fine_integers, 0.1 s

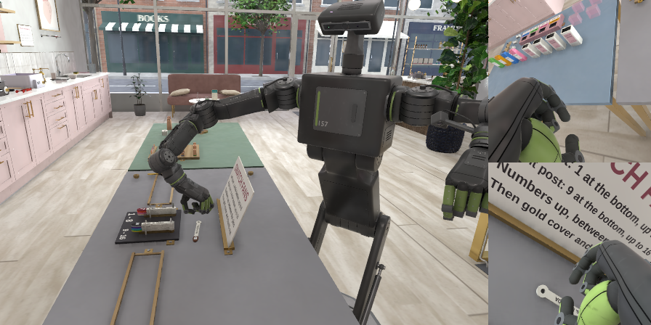R 414 -322 39, 1 0 -100, -63 78 -1, 8, tips 18 30 106, 18 63 108, 6 43 74, -10 40 66, -21 39 60. L 429 370 267, 1 0 -100, -98 20 -1, 8, tips 17 -30 107, 18 -64 108, 7 -43 74, -10 -40 66, -22 -39 60. Base. Camera 1119 382 561, -76 -56 -32, -60 80 2
41372,-32161,3934,-10460,29577,-64,783,1757,3035,10644,1764,6344,10788,634,4293,7360,-967,4009,6594,-2107,3889,5968,42857,37044,26657,-19876,24220,-40,848,1719,-2996,10652,1759,-6367,10803,665,-4321,7352,-1009,-4028,6619,-2164,-3913,5976,0,0,0

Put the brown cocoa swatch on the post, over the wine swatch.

41381,-32180,3729,-10424,29591,-66,789,1760,3001,10657,1744,6321,10773,631,4306,7385,-972,4014,6537,-2083,3882,5974,42884,37058,26636,-19885,24227,-37,841,1717,-3010,10669,1751,-6356,10793,663,-4361,7315,-1013,-4044,6624,-2095,-3962,5932,-2,-11,1
